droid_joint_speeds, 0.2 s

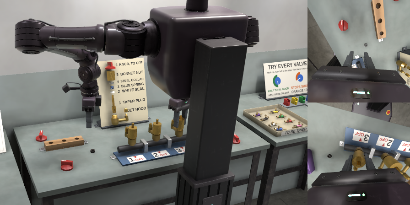R joints 72 35 -109 126 -74 -29 162, 265 -105 109, 0 0 -100, -30 95 0, 35. L joints 97 76 -124 132 -68 -16 -150, 301 284 156, 0 0 -100, 93 -38 0, 32. Torso joints 847. Base. Camera -1121 741 896, 82 -42 -40, -43 -90 6

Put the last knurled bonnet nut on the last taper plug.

[-0.02, 0.01, 0.02, -0.01, -0.01, 0.00, 0.19, 0.56, 0.00, -0.01, 0.00, -0.01, 0.00, 0.01, 0.00, 0.71, 0.000, 0.000, 0.000, 0.00]
